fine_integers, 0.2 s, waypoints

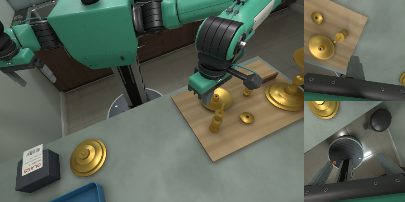R 348 -201 267, 0 1 -100, 0 -100 -1, 110. L 488 382 234, 0 1 -100, 54 -84 -1, 0. Camera 772 264 642, -59 -9 -80, 3 99 -13
34835,-20134,26738,-31363,3,69,11000,48849,38179,23417,-30061,-8720,-68,0

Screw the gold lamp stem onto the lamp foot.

34849,-20156,26730,-31369,0,68,11000,48654,39715,23376,-30065,-8722,-68,4000
